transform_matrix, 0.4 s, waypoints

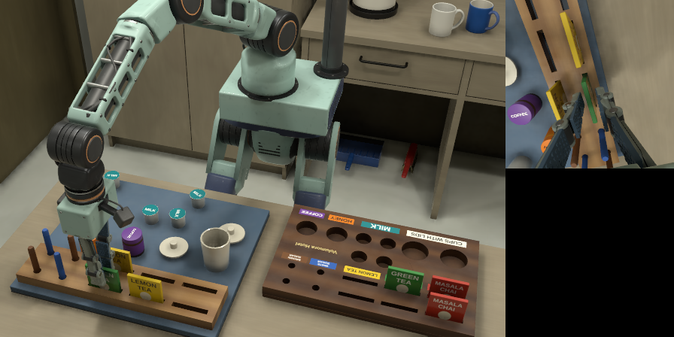R 658 -138 87, 0 1 -100, 100 0 0, 23. Base. Camera 1372 365 965, -76 -23 -61, -29 96 0
matrix: 0.004 1.000 0.002 0.658 1.000 -0.004 0.005 -0.138 0.005 0.002 -1.000 0.087; gripper: 0.023
base: 0.000 0.000 0.000

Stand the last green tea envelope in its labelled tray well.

matrix: 0.002 1.000 0.004 0.659 1.000 -0.002 0.009 -0.138 0.009 0.004 -1.000 0.086
base: -0.001 0.000 0.000
